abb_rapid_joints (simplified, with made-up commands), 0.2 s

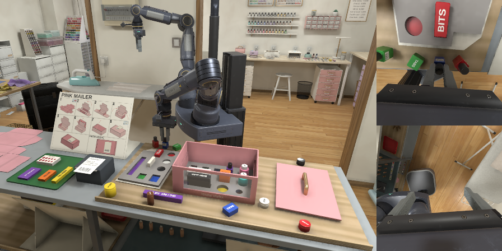R joints 26 -3 24 78 -19 104 -6, 345 -343 433, 0 0 -100, 0 -100 0, 110. L joints -119 -41 -113 136 -74 60 118, 303 233 61, 0 0 -100, 84 -54 0, 17. Torso joints 563. Base. Camera 520 1418 655, -25 -88 -40, -96 27 0
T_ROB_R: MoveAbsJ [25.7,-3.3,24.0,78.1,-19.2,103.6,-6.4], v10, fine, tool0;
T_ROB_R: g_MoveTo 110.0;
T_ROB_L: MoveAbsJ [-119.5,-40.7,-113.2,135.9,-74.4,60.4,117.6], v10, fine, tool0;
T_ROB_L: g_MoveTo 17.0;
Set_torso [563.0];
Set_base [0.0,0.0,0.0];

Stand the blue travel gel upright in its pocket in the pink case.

T_ROB_R: MoveAbsJ [25.7,-3.4,24.0,78.2,-19.1,103.6,-6.5], v10, fine, tool0;
T_ROB_L: MoveAbsJ [-115.9,-36.9,-108.0,135.9,-68.8,61.1,113.7], v150, fine, tool0;
T_ROB_L: g_MoveTo 0.0;
Set_base [0.1,0.0,0.0];
